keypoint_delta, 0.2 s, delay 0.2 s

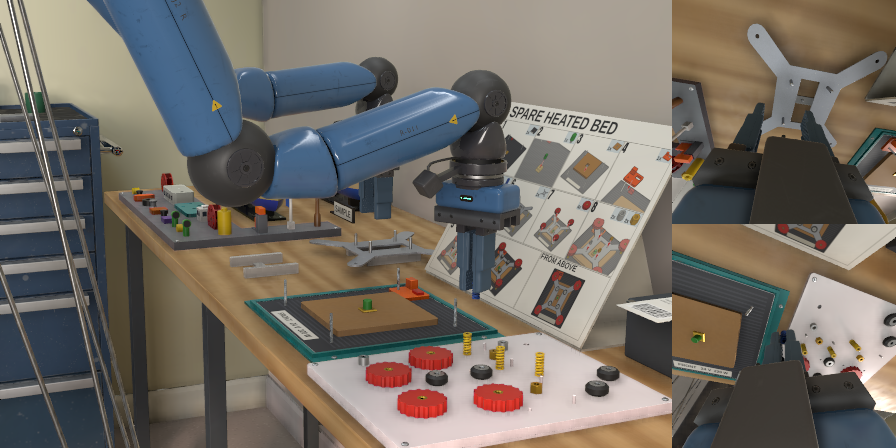R 173 331 1243, 0 100 -1, 77 0 -64, 9. L 67 337 1751, 0 100 0, 36 0 -93, 54. Base. Camera 405, 0 20 98, 100 0 0

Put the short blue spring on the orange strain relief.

R465500595510500499491500504 L500500500 B500500500
